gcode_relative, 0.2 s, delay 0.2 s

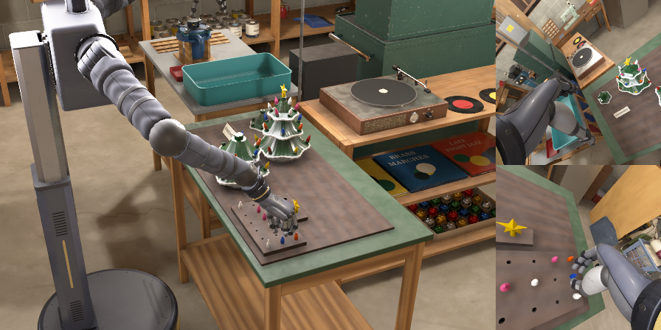R 497 -499 866, 1 1 -100, 84 -54 0, 17, tips 14 31 124, 24 63 125, 6 63 125, -10 41 65, -21 39 59. L 520 241 1308, 0 0 -100, -100 0 0, 96, tips 15 12 123, 21 -106 124, 4 -106 125, -13 -107 122, -28 -104 102. Base. Camera -143 -1928 2037, 30 80 -52, 94 -35 -1

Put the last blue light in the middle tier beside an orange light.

T1 G91 G1 X-0.7 Y-0.1 Z-11.2 A-0.3 B0.2 C-0.1 S17.6
